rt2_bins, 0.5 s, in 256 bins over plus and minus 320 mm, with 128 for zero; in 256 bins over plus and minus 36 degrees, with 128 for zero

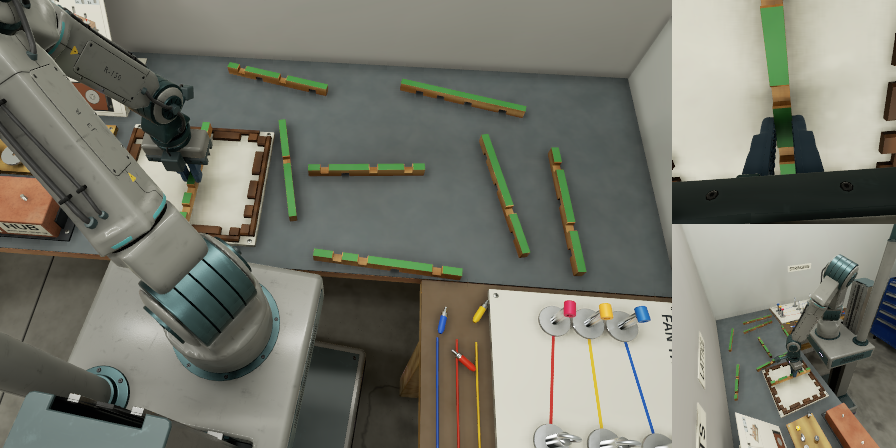R 362 179 908, -1 0 -100, 10 -100 0, 14. Base. Camera -123 -218 1762, 45 10 -89, 19 -98 -2

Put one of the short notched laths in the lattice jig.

0 128 128 124 128 128 130 255 128 128 128
